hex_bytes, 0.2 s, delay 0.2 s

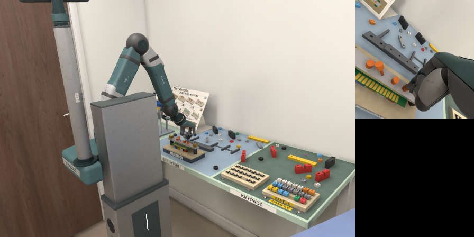R 29 559 1388, 1 100 1, 81 -2 58, 0, tips 21 44 81, 18 42 122, 6 44 75. Base. Camera 1518, -2 30 96, 100 6 0

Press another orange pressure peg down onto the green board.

8477FE74F8038037E9FF88008008007FB82B808800800800800800800
